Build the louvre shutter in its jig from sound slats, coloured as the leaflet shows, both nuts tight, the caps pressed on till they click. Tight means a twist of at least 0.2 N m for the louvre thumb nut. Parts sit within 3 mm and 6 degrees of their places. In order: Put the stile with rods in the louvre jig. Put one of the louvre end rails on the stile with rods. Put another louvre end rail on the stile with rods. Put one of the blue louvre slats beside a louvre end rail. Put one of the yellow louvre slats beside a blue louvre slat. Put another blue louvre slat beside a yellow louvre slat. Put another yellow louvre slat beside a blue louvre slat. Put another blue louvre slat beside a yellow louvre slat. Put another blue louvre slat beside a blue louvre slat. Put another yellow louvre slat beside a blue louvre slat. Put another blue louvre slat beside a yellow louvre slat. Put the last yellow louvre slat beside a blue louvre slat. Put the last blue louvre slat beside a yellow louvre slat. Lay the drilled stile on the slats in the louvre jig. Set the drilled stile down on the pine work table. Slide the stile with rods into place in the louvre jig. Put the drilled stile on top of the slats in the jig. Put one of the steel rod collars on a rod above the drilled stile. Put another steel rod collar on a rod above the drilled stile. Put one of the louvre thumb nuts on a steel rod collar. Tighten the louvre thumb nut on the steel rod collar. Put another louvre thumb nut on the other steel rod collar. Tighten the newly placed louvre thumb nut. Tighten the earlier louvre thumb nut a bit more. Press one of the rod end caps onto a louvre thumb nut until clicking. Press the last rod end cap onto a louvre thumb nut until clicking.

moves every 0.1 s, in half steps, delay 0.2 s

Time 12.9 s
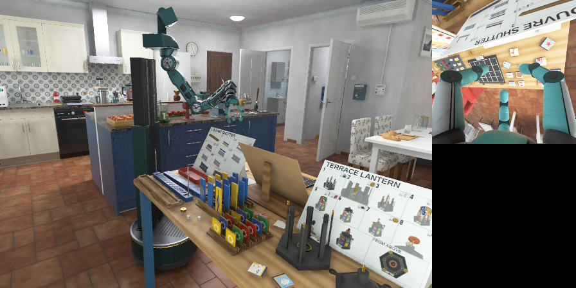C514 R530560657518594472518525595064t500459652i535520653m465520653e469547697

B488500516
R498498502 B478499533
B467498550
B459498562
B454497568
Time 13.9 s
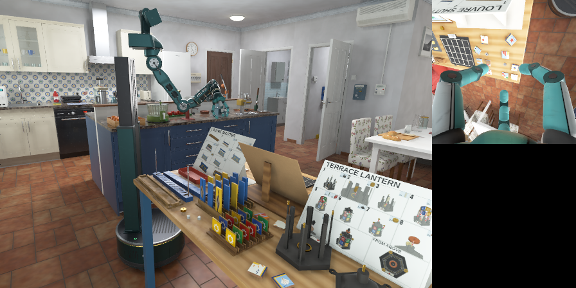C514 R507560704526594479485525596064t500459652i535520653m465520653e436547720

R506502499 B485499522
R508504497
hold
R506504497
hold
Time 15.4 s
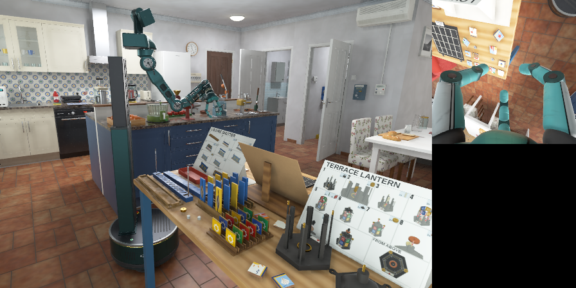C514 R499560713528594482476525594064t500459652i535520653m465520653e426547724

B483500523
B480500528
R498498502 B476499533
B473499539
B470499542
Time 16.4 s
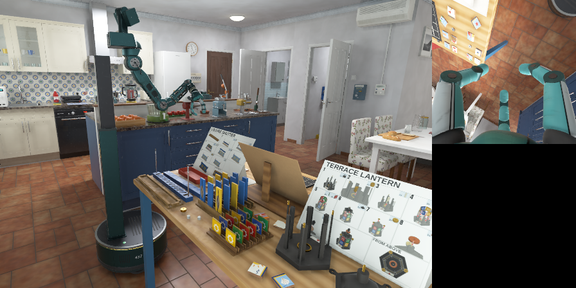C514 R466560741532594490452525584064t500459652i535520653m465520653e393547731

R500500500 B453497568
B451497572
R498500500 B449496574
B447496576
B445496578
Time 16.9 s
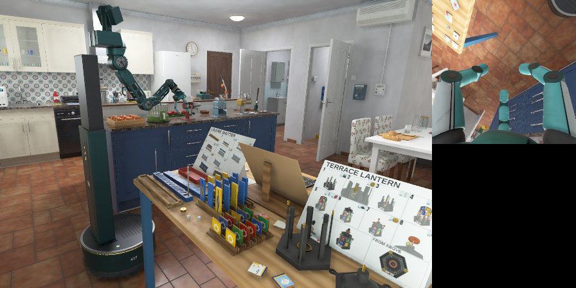C514 R430560757533594498432525569064t500459652i535520653m465520653e362547730

B444496579
B442495583
B440495585
B439495586
B440495586
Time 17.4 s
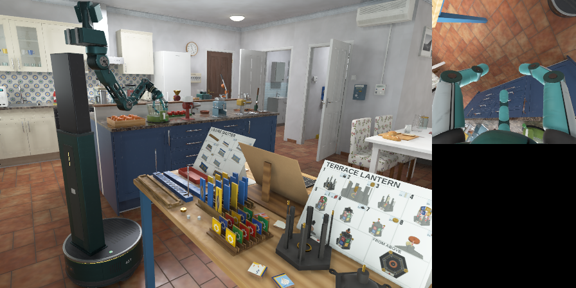C514 R383560764532594508415525546064t500459652i535520653m465520653e326547717

B439494588
B438494588
B437494587
B438494587
B438494587
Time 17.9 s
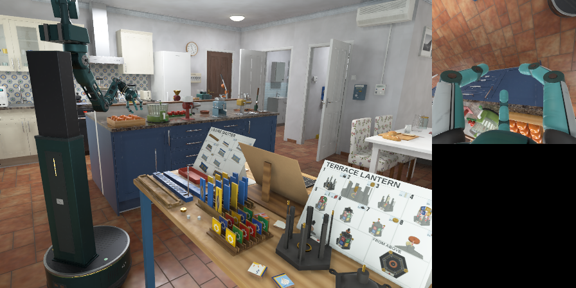C514 R333560755528594518405525516064t500459652i535520653m465520653e294547693

B439494586
B439494585
B440494584
B441495581
B443495579
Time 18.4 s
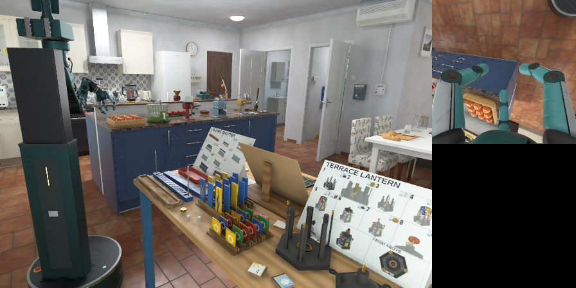C514 R288560731521594526405525484064t500459652i535520653m465520653e272547659

B445495577
B445495575
B447496571
B450496567
B452496565
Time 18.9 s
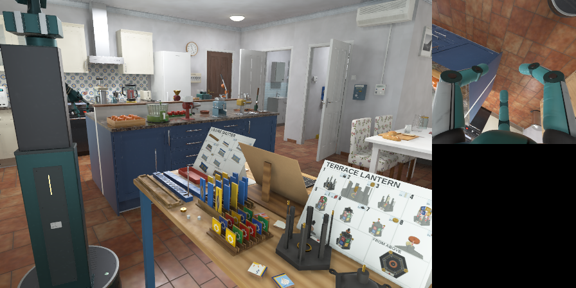C514 R256560697512594531413525457064t500459652i535520653m465520653e262547624

B453497562
B456497557
R502500502 B459497554
R502500502 B462498550
B464498545
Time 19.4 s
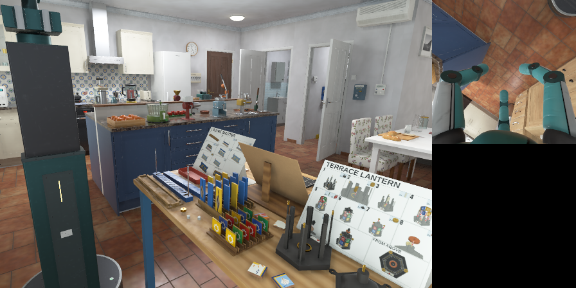C514 R238560663504594533426525437064t500459652i535520653m465520653e261547594

B467498542
B471499537
B474499531
B477499527
R500502504 B480500524
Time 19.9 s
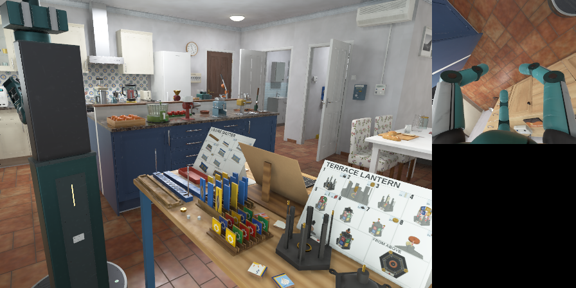C514 R232560638498594534438525426064t500459652i535520653m465520653e266547573

B484500519
B487500517
R500500502 B490500514
R500500502 B494500509
hold
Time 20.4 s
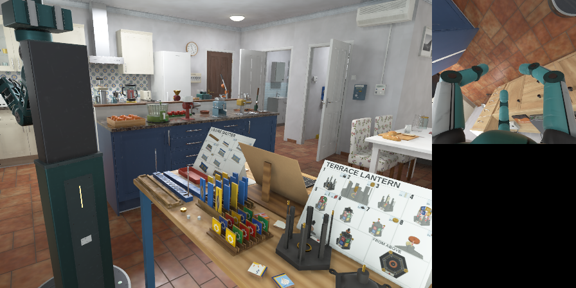C514 R231560626496594533444525421064t500459652i535520653m465520653e270547564

hold
hold
hold
hold
hold
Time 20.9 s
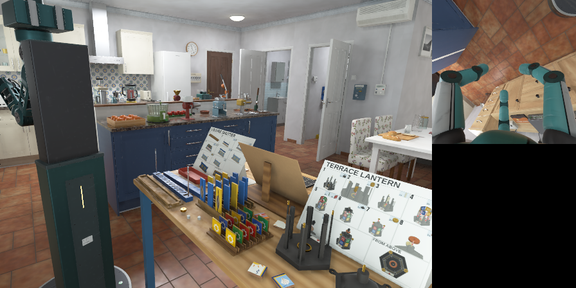C514 R230560626496594533444525421064t500459652i535520653m465520653e270547564

hold
hold
hold
B498500500
B492500500
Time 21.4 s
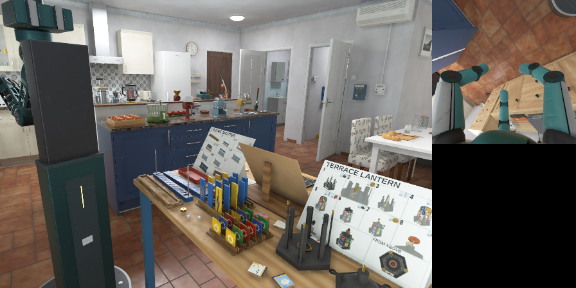C514 R230560626496594533444525421064t500459652i535520653m465520653e270547564

B483500500
B473500499
B463500497
B454500497
B446501498
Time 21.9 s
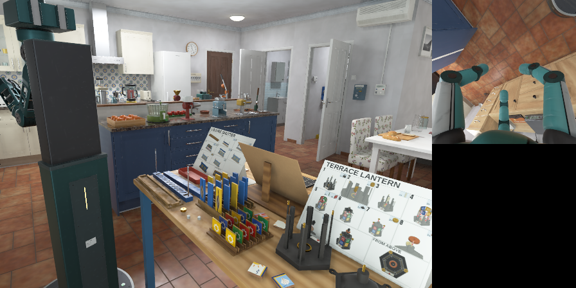C514 R237561619496594533445525420064t500459652i535520653m465520653e278547557

B440501499
B436501500
B433501502
B429500503
B428500504
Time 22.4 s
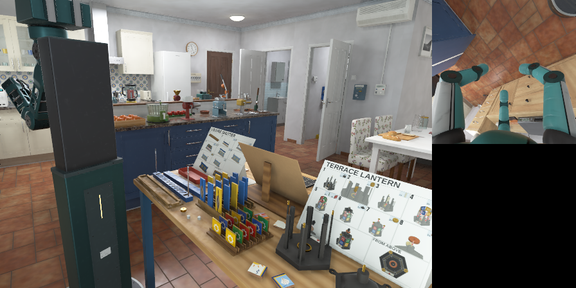C514 R264560601495594533445525420064t500459652i535520653m465520653e304547539

B429500503
B433501502
B436500503
B441500504
B447500503
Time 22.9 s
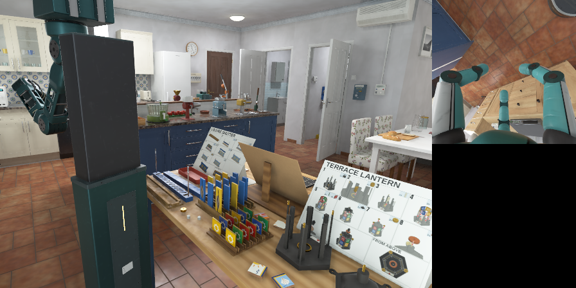C514 R293560578495594533446525420064t500459652i535520653m465520653e333547517

B455500501
B463500502
B472500502
B482500501
B492500500
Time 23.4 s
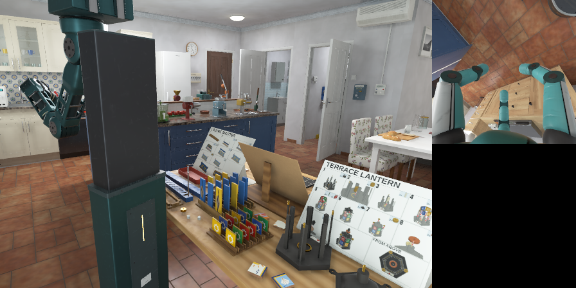C514 R311560565494594533446525419064t500459652i535520653m465520653e351547504

B498500497
B500500492
B500500485
B500500478
B499500472
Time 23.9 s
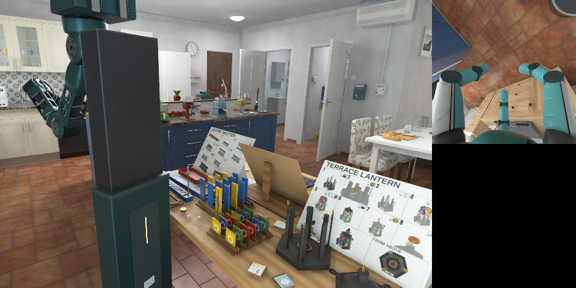C514 R314560566496594533445525421064t500459652i535520653m465520653e354547504

R504498500 B499501465
B499501458
B499501452
R500502502 B498501447
B498501441
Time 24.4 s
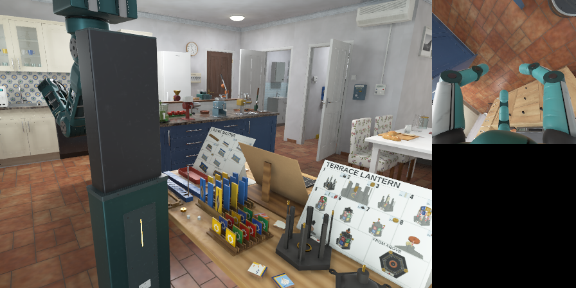C514 R329560578500594533434525429064t500459652i535520653m465520653e360547511

B498501436
B498501432
B498501428
B498501424
R500500500 B497501421
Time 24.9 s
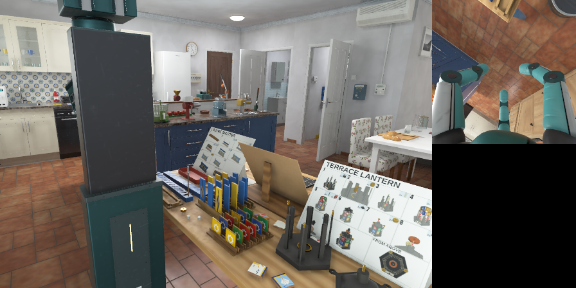C514 R358560593508594532419525446064t500459652i535520653m465520653e372547521

R502500500 B497501418
B498501416
B498501414
B498501413
B497501413
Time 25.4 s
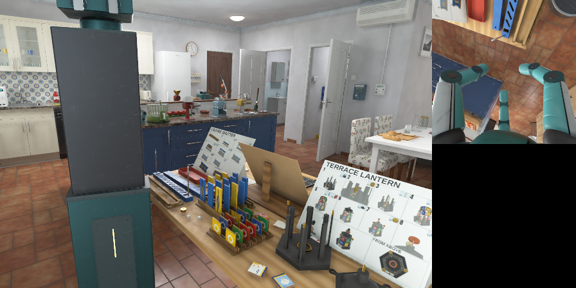C514 R399560602517594529407525473064t500459652i535520653m465520653e391547529

B498501413
B498501413
B498501413
B497501415
B498501417
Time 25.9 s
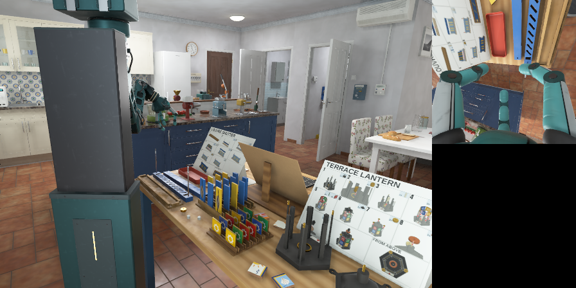C514 R443560598525594522403525504064t500459652i535520653m465520653e412547531

B498501420
B498501422
B498501426
B499501430
B499501435
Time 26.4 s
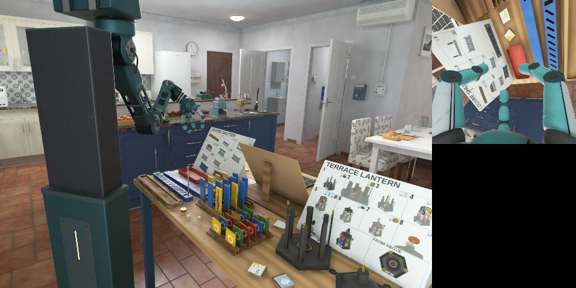C514 R480560582530594513408525531064t500459652i535520653m465520653e431547526

B499501439
B499501444
B499501449
R498500502 B499501456
B499501462
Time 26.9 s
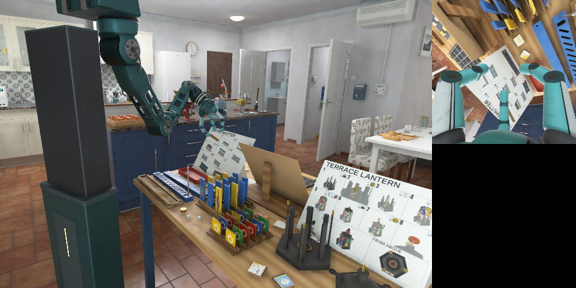C514 R504560563533594507417525550064t500459652i535520653m465520653e444547520

B500501468
B500501474
B500501481
B500501488
R498498502 B500501495
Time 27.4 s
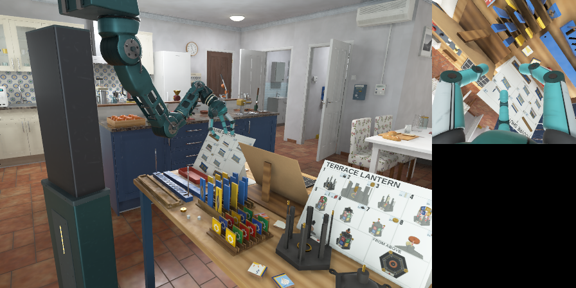C514 R514560552533594503423525559064t500459652i535520653m465520653e450547516

hold
hold
hold
hold
hold
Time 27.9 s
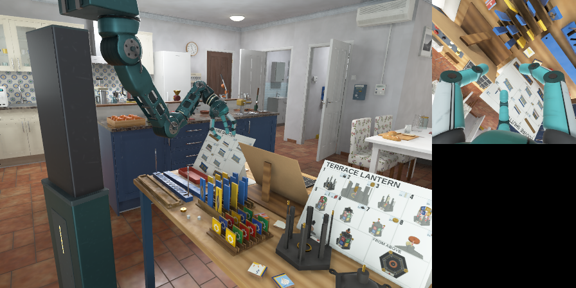C514 R515560552533594503424525560064t500459652i535520653m465520653e451547516

R492508503500496502500 B500500500
R477518507498490502500
R458536513496480503500
R442550517495470505500
R431560522493466507500
R425562523493464509500
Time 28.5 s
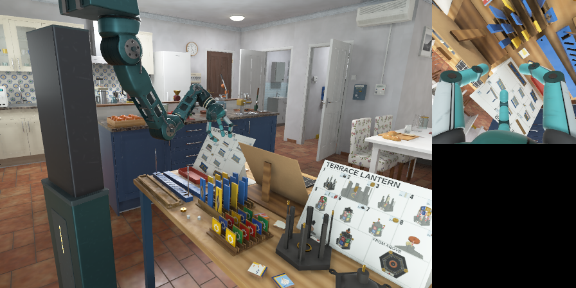C514 R507567554530595504416525548064t500459652i535520653m465520653e445550512

R425564523493464509500
R427564523495462509500
R427566523495462509500
R425564523495462507500
R425564523493464507500
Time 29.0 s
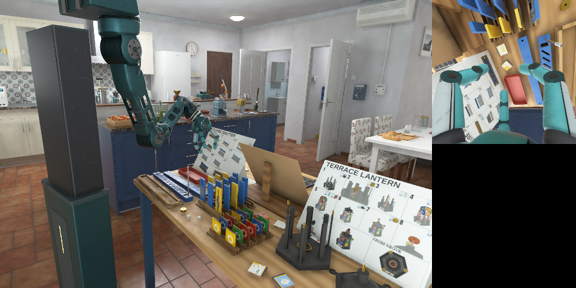C514 R487584560521598507403520516064t500459652i535520653m465520653e435556503

R427564523493464509500
R426566525493464509500
R426566525495462509500
R425564523495462509500
R427564523495464509500
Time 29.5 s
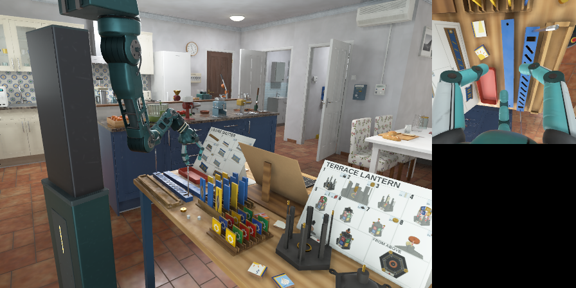C514 R467601567512599506402513482064t500459652i535520653m465520653e428558497

R426564525495464509500
R427564523493464509500
R429560524495464507500
R435554522495468507500
R452542516497476506500
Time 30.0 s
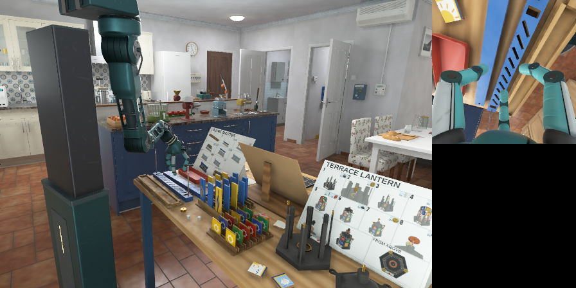C514 R447618573503600502413504451064t500459652i535520653m465520653e425558497

R471526511498484504500
R485512504
hold
hold
hold
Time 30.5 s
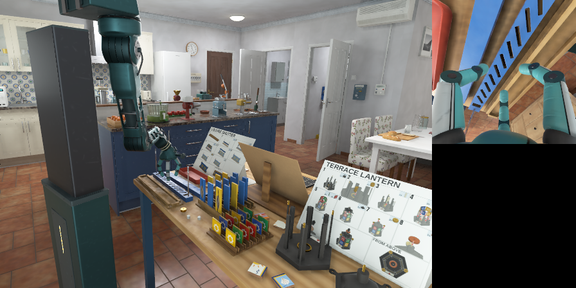C514 R440624575500600499420500440064t500459652i535520653m465520653e424558500

R502512500
R500528500
R500542500
R500550500
R500544500
R500532500
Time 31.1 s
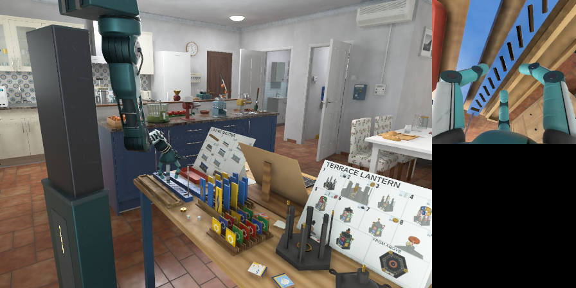C514 R440631575500600499420500440064t500459652i535520653m465520653e424557502

R500516500
hold
hold
Rt500503500i497498500m503498500
Rt500505500i495497500m505497500
Rt500505500
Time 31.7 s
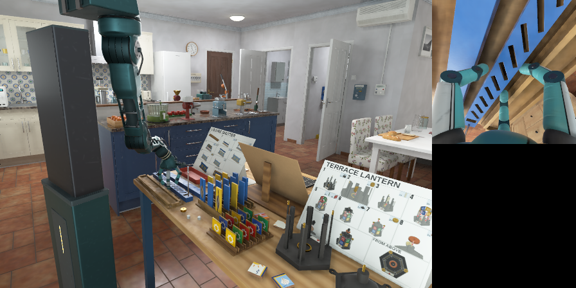C514 R440637575500600500420500440064t500459652i535520653m465520653e424557503

Rt500505500i495497500m505497500
Rt500499500i500500499m505497500
Rt500499500
Ri501500500m506497500
Rm506497499
Rm503498499
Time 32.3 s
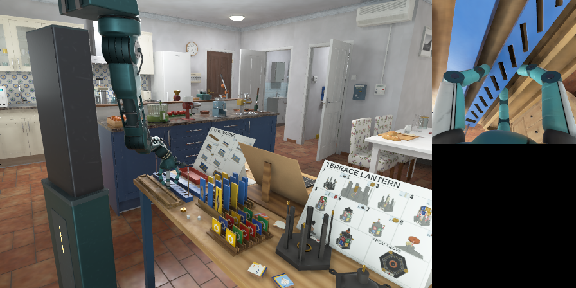C514 R440637575500600500420500440054t500462653i531518652m472516653e424557503

Rt500505499i495497499m505497498
Rt500509498i490494497m510494496
Rt500512497i488493496m513492495
Ri491495497
Rt500514497m511493496
Rt500513497i494496498m510493496
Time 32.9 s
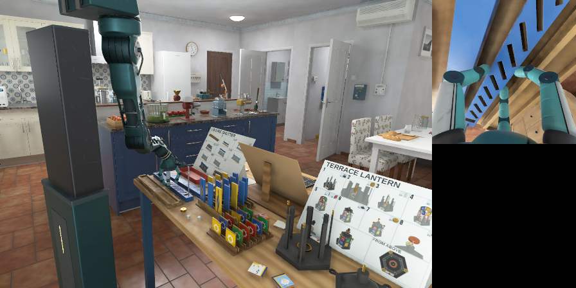C514 R440637575500600500420500440046t500463653i525515651m476514652e424557503

Ri495496498m510493496
Ri495496498m510493496
R500498500i495496498m509492496
R500488500i495495498m509492496
R500476500t500513496i495495498m509492496
R493462495i496495498m508492496
R482456486i496495498m508492496
R463470471i496494498m508491496
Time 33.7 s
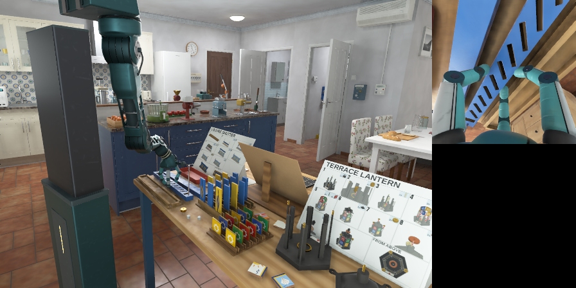C514 R440633575500600500420500440046t500462653i525514651m476514652e424557501

R450486462i496494498m507491496
R445498457i497494498m507491496
R446500461i497494498m507491496
R459504471i497494498m507491496
R476506481i497494498m506491496
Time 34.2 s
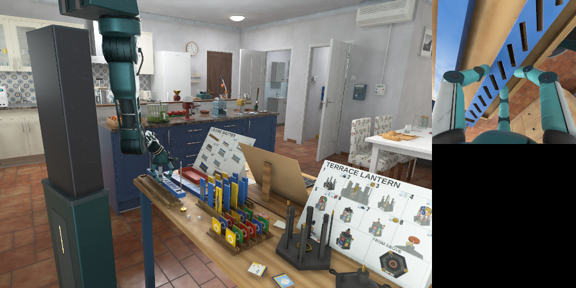C514 R429628567501600500420500440046t500462653i525514651m477514652e422560491

R489504491i498494499m506491497
Ri498493499m506490497
Ri498493499m506490497
Ri498493498m505490497
Ri498493498m505490497
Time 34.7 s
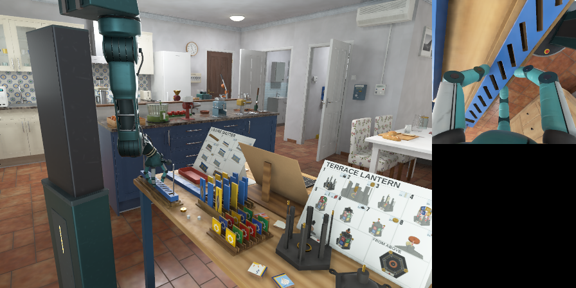C514 R424630563500600500420500440046t500462653i525514651m476514652e422560489

R498504500502498500500i498493498m505490497
R496510500502498498500i499493499m505490497
R496516498t500514496i499493499m505490497
R498516500i499493499m505490497
R500512500i499492498m505490497
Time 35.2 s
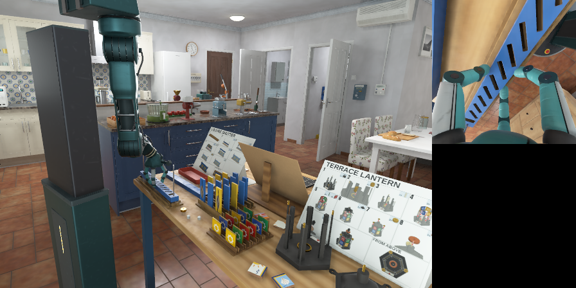C514 R423631563501600500420501439046t500462653i525514651m476514652e421560489

R502510500i499492499m505490497
Ri499493499m505490497
Ri499493499m506490497
Ri499493499m506490497
Ri499493499m506490497
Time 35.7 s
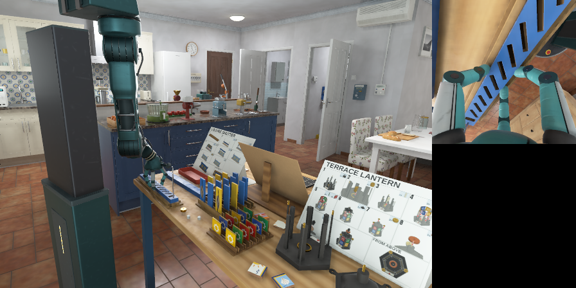C514 R423634563501600500421501439046t500463653i525514651m476514652e421560490

R500500500t500510497i499495499m505493498
Rt500503499i500498500m501497499
Rt500499500i501500500m499500500
Rt500499500i501501500m499501500
R502498500t500499500i502501500m498501500
R502488500t500499500i502501500m497502500
R500476500500500502500t500495500i507504500m493504500
R500470500i509505501m489506500
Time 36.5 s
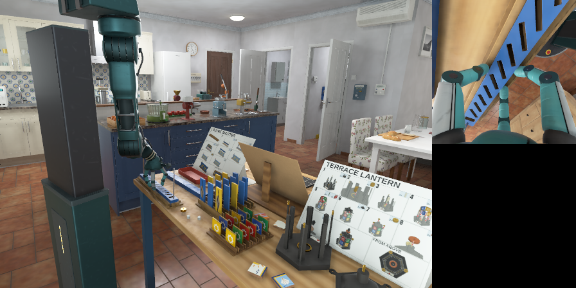C514 R423634563501600500420501439051t500460653i527516651m474515652e421560489

R500472498t500498500i507504501m491505500
R500470500t500502500m495503500
R500464500m499501500
R500442500
R500418500498500500500
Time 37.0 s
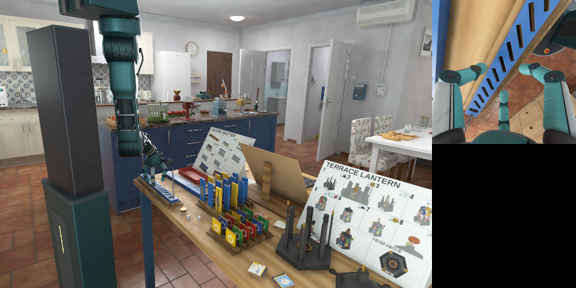C514 R423626563500600501421500439067t500457653i535520652m464521653e422560488

R500398500
R502390500t500504500i498499500m502499500
R510390499500504500500t500509500i493496500m507496500
R525398497498508500500t500513500i490494500m510494500
R557430493498516500500t500506500i490494500m510494500
